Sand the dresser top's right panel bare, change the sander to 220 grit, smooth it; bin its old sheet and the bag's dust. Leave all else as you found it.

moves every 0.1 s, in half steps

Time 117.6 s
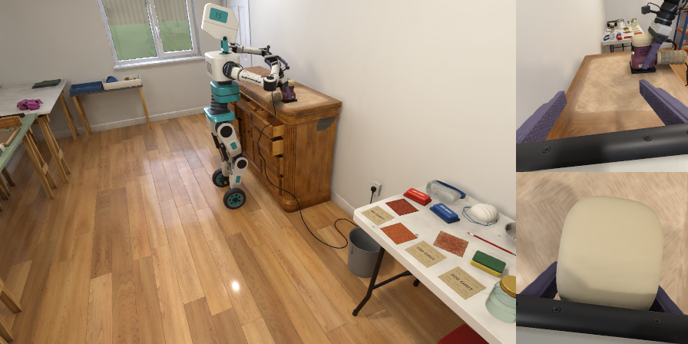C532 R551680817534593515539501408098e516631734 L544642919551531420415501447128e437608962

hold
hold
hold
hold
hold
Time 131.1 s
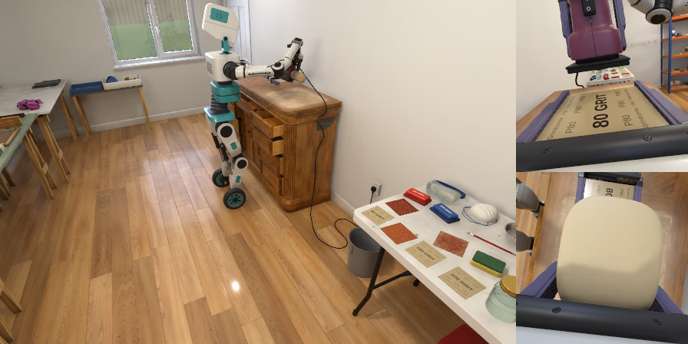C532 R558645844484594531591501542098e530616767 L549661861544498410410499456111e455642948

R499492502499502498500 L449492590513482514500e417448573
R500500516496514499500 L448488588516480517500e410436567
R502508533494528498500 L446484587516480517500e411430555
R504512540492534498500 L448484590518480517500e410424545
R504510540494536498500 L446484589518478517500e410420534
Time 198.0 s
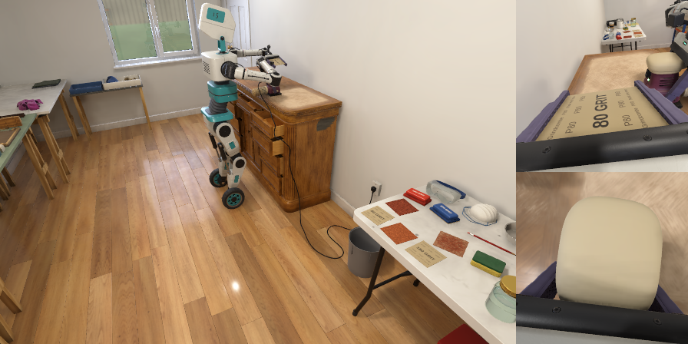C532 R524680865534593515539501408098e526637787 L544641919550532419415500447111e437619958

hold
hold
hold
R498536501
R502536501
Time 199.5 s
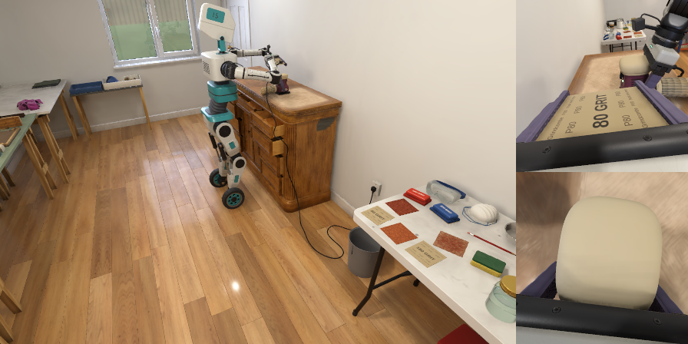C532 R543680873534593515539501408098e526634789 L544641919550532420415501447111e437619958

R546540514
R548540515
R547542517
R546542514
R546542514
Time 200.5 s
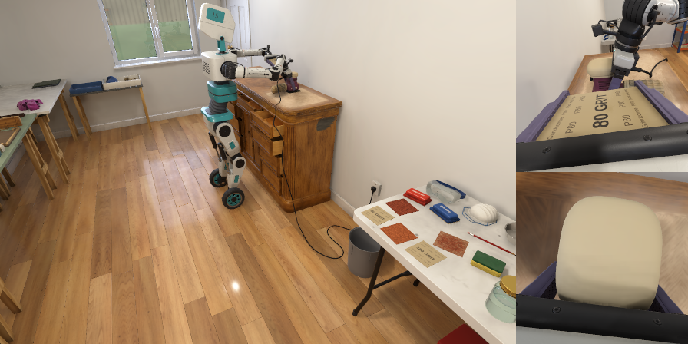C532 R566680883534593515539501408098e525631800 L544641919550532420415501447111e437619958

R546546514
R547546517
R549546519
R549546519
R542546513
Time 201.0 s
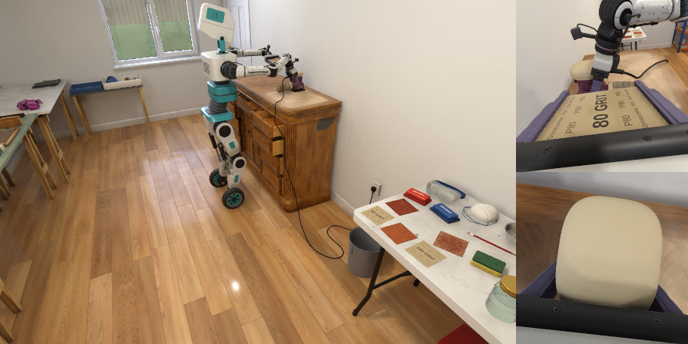C532 R577680889534593515539501408098e521627812 L544641919550532420415501447111e437619958

R530546506
R519548499
R513548497
R513548497
hold
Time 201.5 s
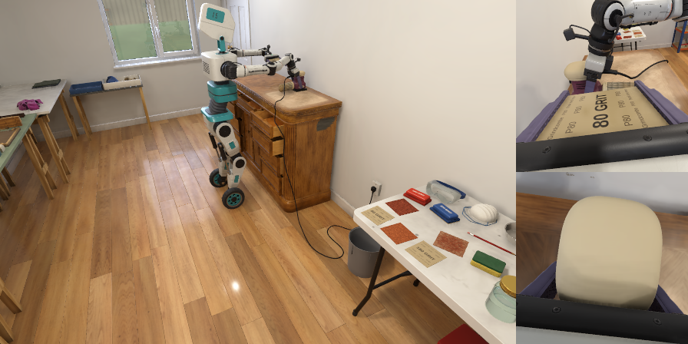C532 R580680891534593515539501408098e519625817 L544641919550531419415501447111e437619958

hold
hold
hold
R504546491
R503546488
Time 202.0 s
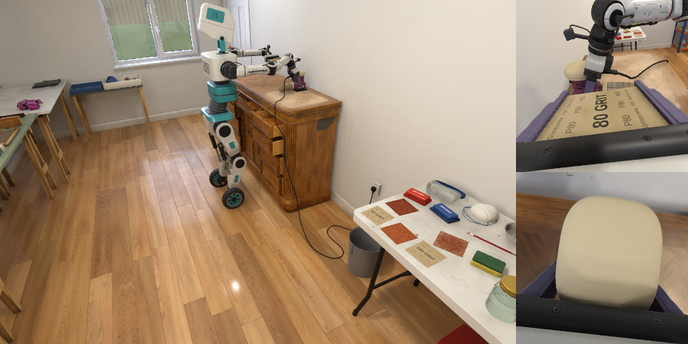C532 R580680891534593515539501408098e519625817 L544641919550531419415501447111e437619958

R506546479
R510546463
R515546450
R520546441
R523546438
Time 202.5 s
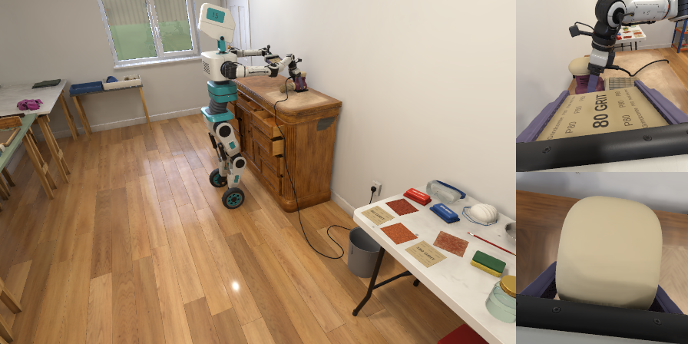C532 R582680883534593516539501408098e522626809 L544641919550531419415501447111e437619958

R523546438
R522548440
R523548442
R523548444
R523548444
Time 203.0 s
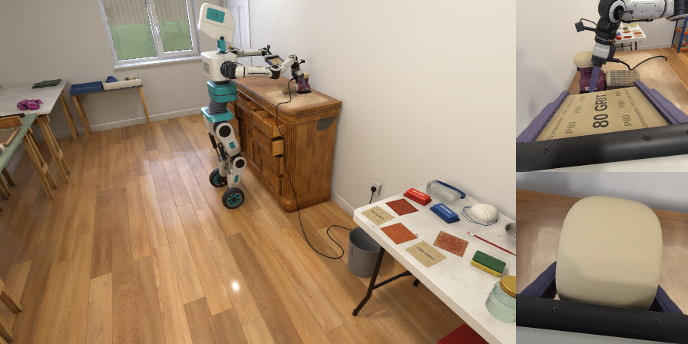C532 R587680871534593516539501408098e526628798 L544641919550531419415501447111e437619958

R523548442
R523548442
R523548442
R523548442
R523550442
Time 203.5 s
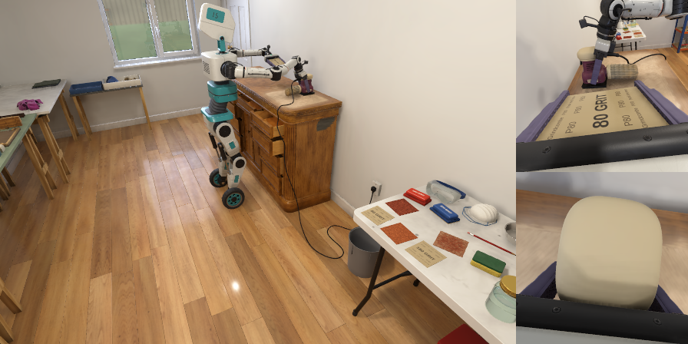C532 R592680860534593516539501408098e527628789 L544641920550531419415501447111e437619958

R523550442
R523550442
R523550442
R522550442
R522550440
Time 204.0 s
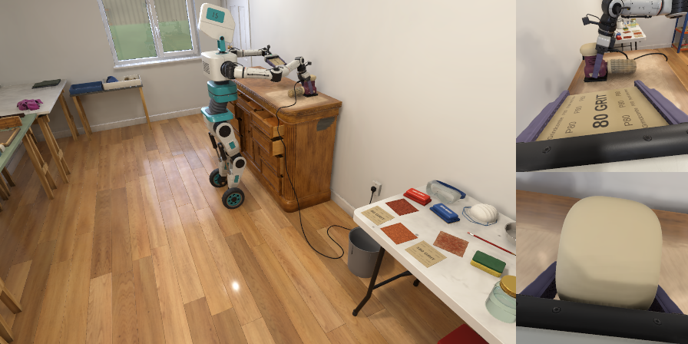C532 R597680849534593515539501408098e527628782 L544641920550531419415501447111e437619958

R522550442
R522550442
R522550442
R522550440
R522550440
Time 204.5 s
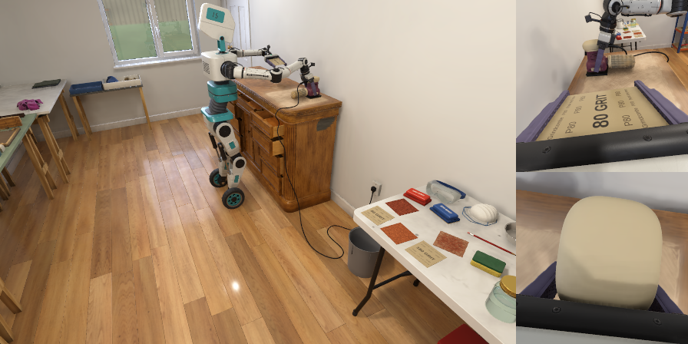C532 R602680837534593515539501408098e527628776 L544641920550531419415501447111e437619958

R522550440
R522550440
R522550440
R524550440
R527550437
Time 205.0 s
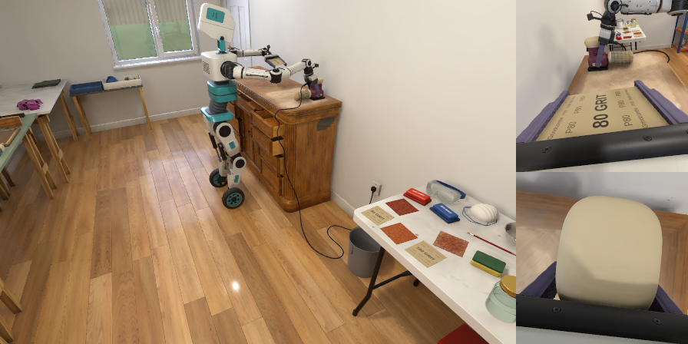C532 R608680826534593515539501408098e527628771 L543641920550531419415501447111e437619958

R527550437
R527550437
R523550442
R516550455
R511550468
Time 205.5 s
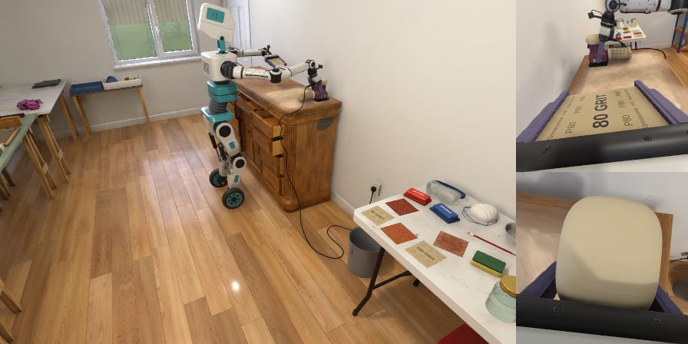C532 R613680817534593516539501408098e527627769 L543641920550531419415501447111e437619958

R507550473
R507550473
R507550473
R507550473
hold
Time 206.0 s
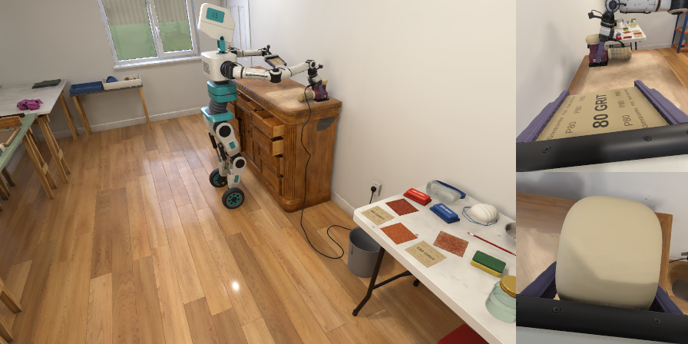C532 R613680817534593516539501408098e527627769 L543641920550531419415501447111e437619958

hold
hold
hold
R503550474
R496550474
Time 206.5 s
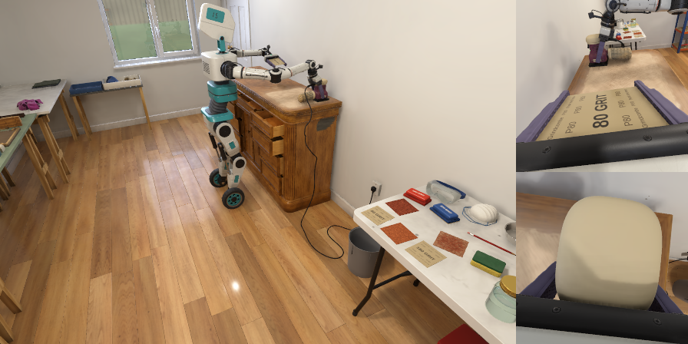C532 R613680817534593516539501408098e527627769 L544641920550531419415500447111e437619958

R481550468
R464552464
R456550462
R454550463
R454550463
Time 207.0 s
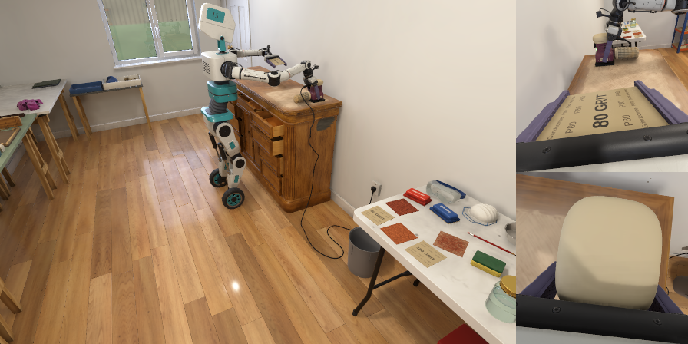C532 R603680812534593516539501408098e523629757 L544641920550531419415500447111e437619958

R453550465
R455550466
R457550466
R457548466
R455548466
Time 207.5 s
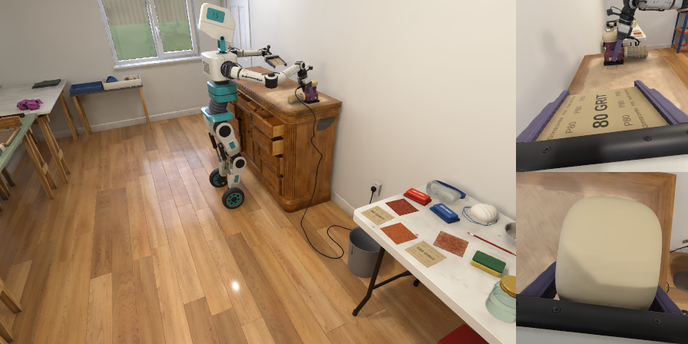C532 R592680808534593516539501408098e518630745 L544642920550531419415500447111e437619958

R455548466
R455548466
R455548467
R455548467
R455546467
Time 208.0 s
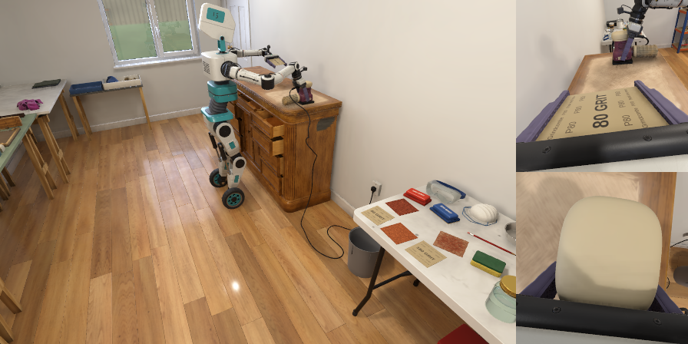C532 R581680803534593516539501408098e512629736 L544641920550531419415500447111e437619958

R455546466
R455546466
R455546466
R455546466
R453544465
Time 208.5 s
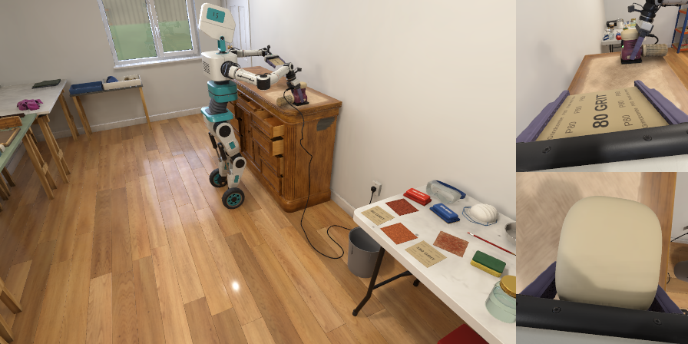C532 R570680798534593516539501408098e505627727 L544642920550531419415500447111e437619958

R452544463
R451544458
R452542456
R455542457
R470542463
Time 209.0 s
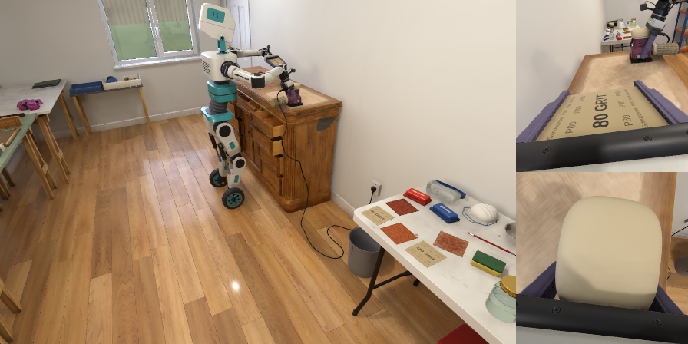C532 R559680793534593516539501408098e497623719 L544642920550531419415500447111e437619958

R481542468
R487540470
R489540472
R493540473
hold
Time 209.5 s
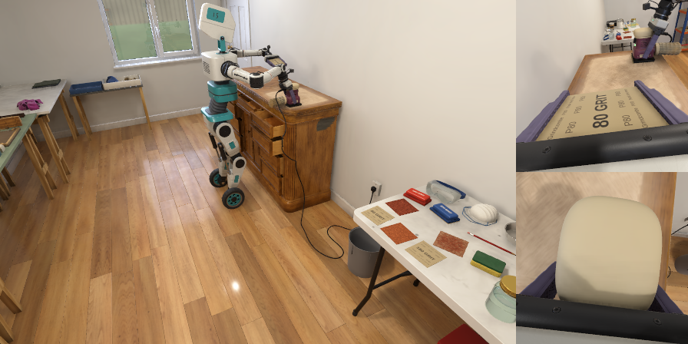C532 R557680792534593516539501408098e494622717 L544642920550531419415500447111e437619958

hold
hold
hold
R497540479
R498542483
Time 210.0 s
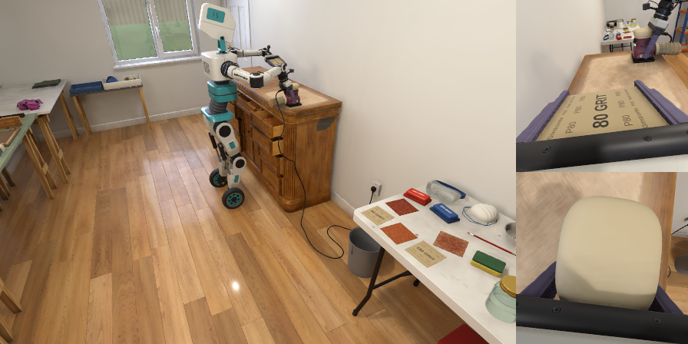C532 R557680792534593516539501408098e495622718 L544642920550531419415500447111e437619958

R492540498
R486540515
R481540534
R478540546
R477538548
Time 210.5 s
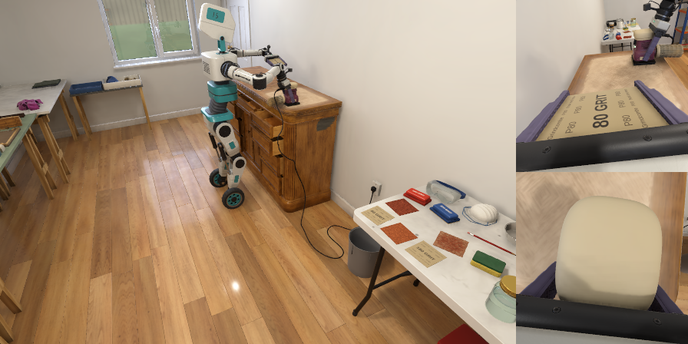C532 R554680799534593515538501407098e499625721 L544641919550531419415500447111e437619958

R478538546
R476538543
R474538543
R475538541
R475536541
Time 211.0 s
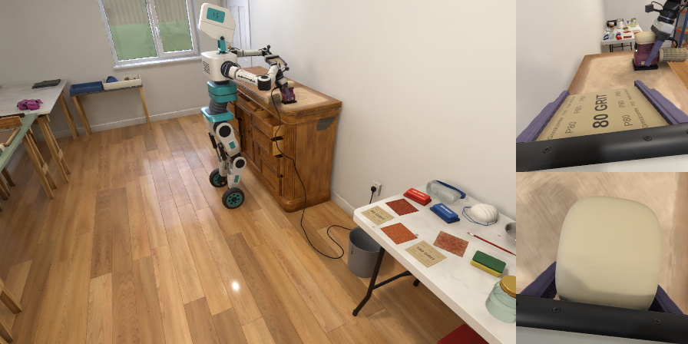C532 R549680811534593515538501407098e507629729 L544641919550531419415500447111e437619958

R477536541
R477536541
R475536541
R475536541
R475536541
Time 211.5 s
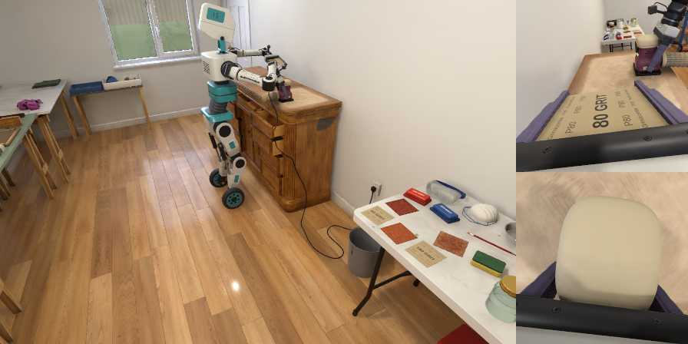C532 R544680822534593515538501407098e513632738 L544641919550532419415500447111e437619958

R475536541
R477536541
R477536541
R477536541
R477536541
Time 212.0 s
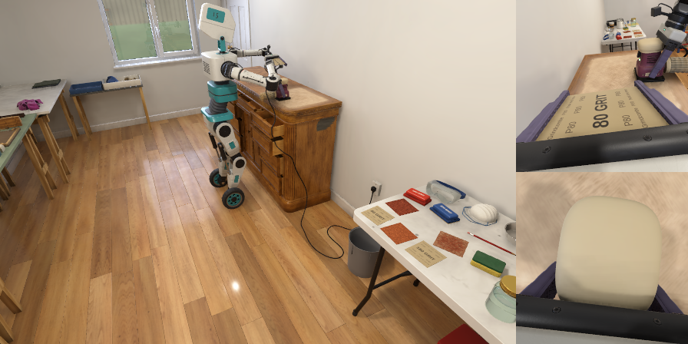C532 R539680834534593515538501407098e519635750 L544641919550532419415500447111e437619958

R475536541
R475536541
R477536541
R477536541
R477536541
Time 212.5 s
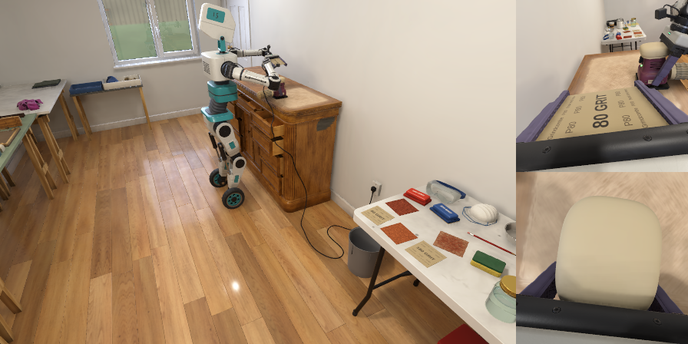C532 R534680845534593515538501407098e523638762 L544641919550532419415500447111e437619958

R477536541
R477536541
R475536541
R472536542
R470536544
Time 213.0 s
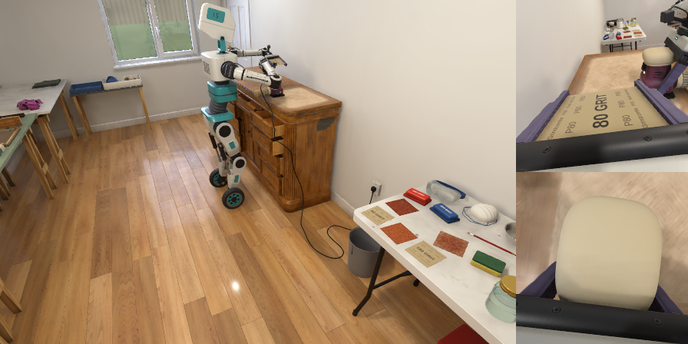C532 R529680856534593515538501407098e525639776 L544641919550532419415500447111e437619958

R470536544
R472536542
R480536530
R485536517
R491534510
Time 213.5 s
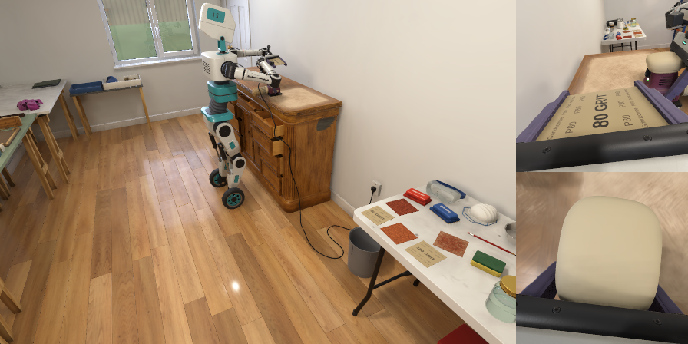C532 R524680864534593515538501408098e525639786 L544641919550532419415500447111e437619958

R492536508
hold
hold
hold
hold
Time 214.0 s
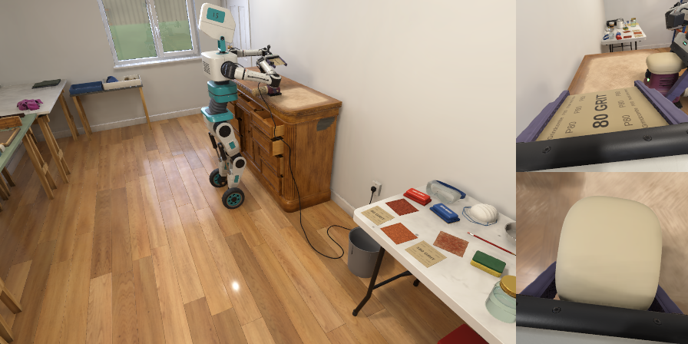C532 R524680865534593515538501408098e525639787 L544641919550532419415500447111e437619958

R508536484
R530536448
R548536420
R551536410
R543536414
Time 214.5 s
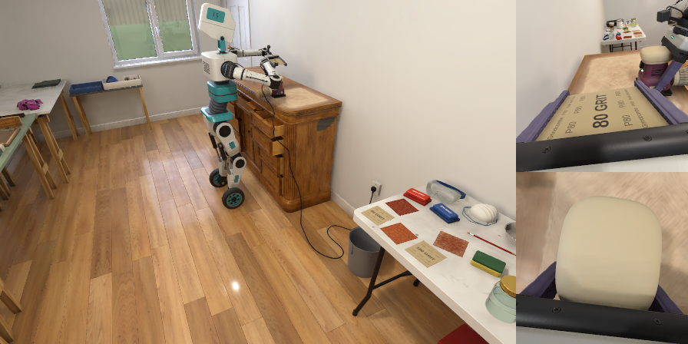C532 R533680851534593516539501408098e525638772 L544641919550531419415500447111e437619958

R540536418
R537538437
R531538469
R525538492
R527538501
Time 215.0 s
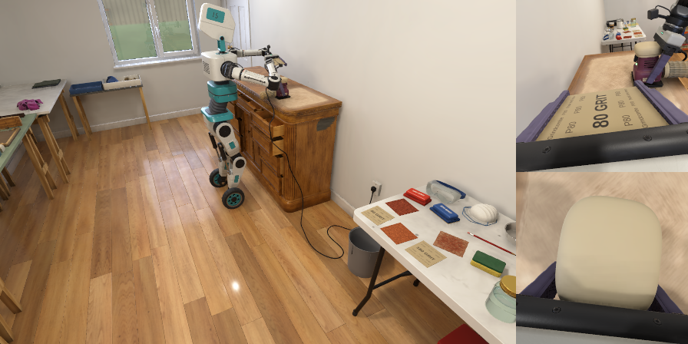C532 R541680842534593515539501408098e522637759 L544641919550531419415501447111e437619958

R528538503
R526538505
R525538507
R525538507
R526538505
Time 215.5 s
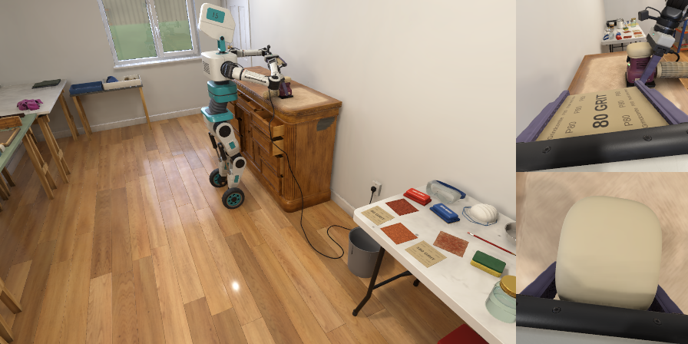C532 R547680845534593515539501408098e523637762 L544641919550531419415501447111e437619958

R526538505
R526540505
R526540505
R526540505
R527540507
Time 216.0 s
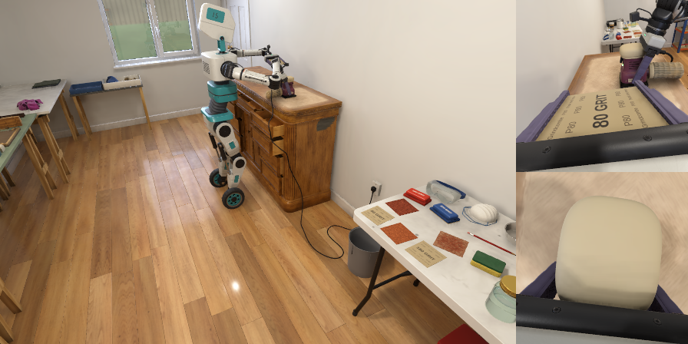C532 R553680847534593515539501408098e524637764 L544641919550531419415501447111e437619958

R527540507
R528540505
R526540505
R526540505
R528542505
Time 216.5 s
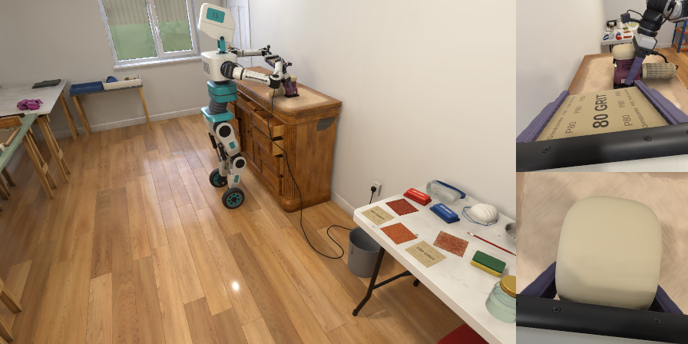C532 R559680850534593515539501408098e525636768 L544641919550531419415501447111e437619958

R528542505
R526542505
R526542505
R528542505
R528544505
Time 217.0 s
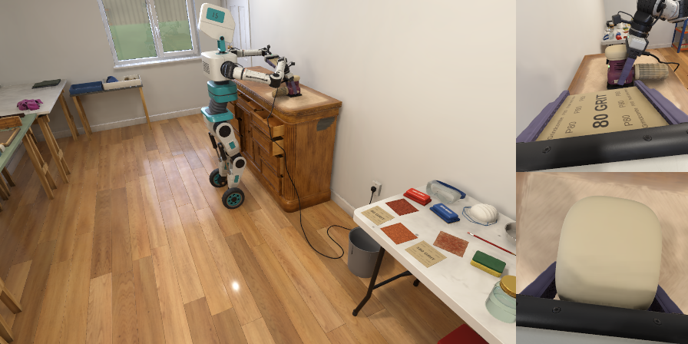C532 R565680853534593515539501408098e526636772 L544641919550531419415501447111e437619958

R528544505
R526544505
R526544505
R526544505
R528544505
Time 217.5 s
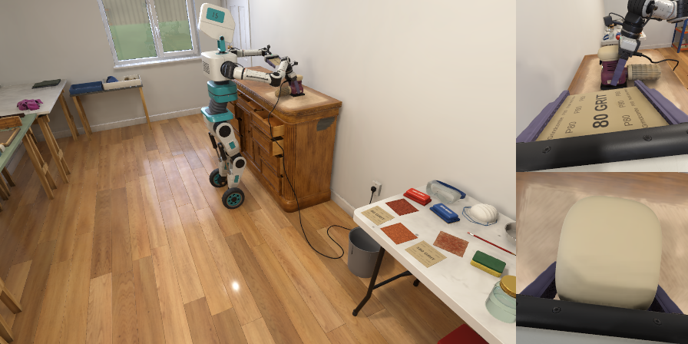C532 R572680856534593515538501408098e526635776 L544641919550531419415501447111e437619958

R526546505
R526546503
R526546503
R528546505
R528546505
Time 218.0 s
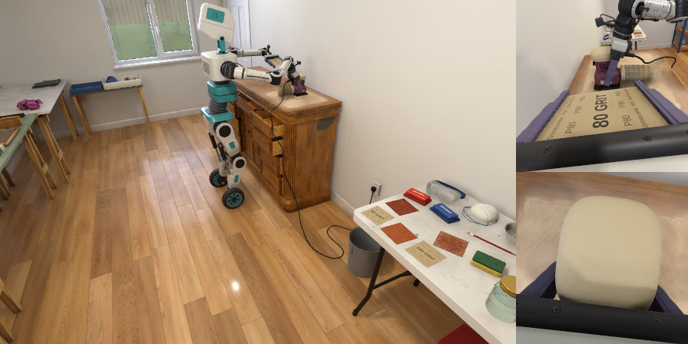C532 R578680859534593515539501408098e527634780 L544641919550531419415501447111e437619958

R526546505
R526546503
R526546503
R526548503
R526548503
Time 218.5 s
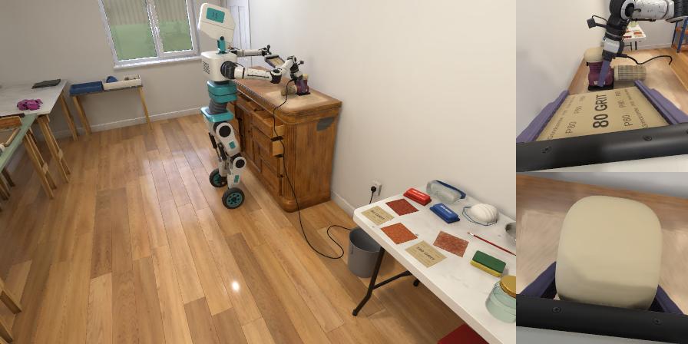C532 R584680861534593515539501408098e527632786 L544641919550531419415501447111e437619958

R528548503
R528548503
R526548503
R520548501
R513548497
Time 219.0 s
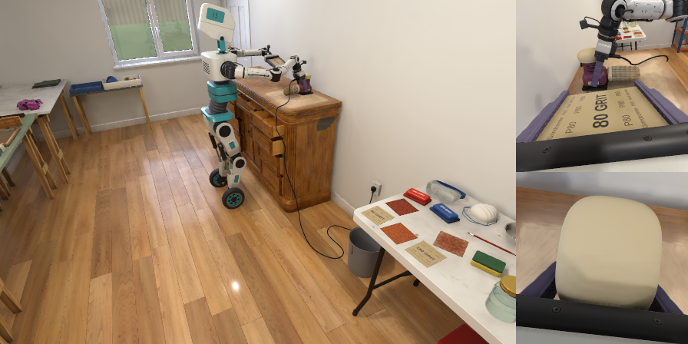C532 R589680864534593515539501408098e526630791 L544641919550531419415501447111e437619958

hold
hold
hold
R512550476
R524550446
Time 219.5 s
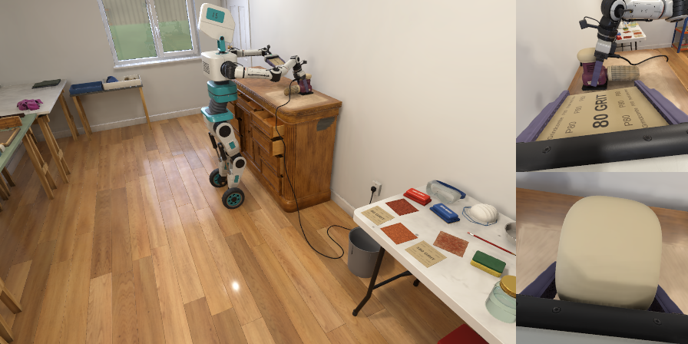C532 R590680862534593516539501408098e527630791 L543641920550531419415501447111e437619958

R536550418
R539550407
R536550408
R536550410
R524550424
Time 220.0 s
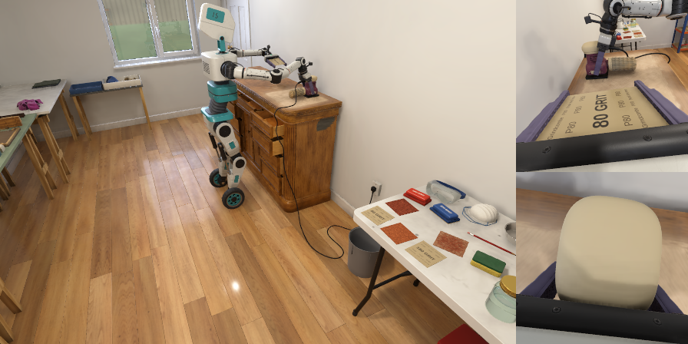C532 R599680843534593516539501408098e527630779 L544641920550531419415501447111e437619958

R502550447
R483550469
R476550475
R473550476
R473550478
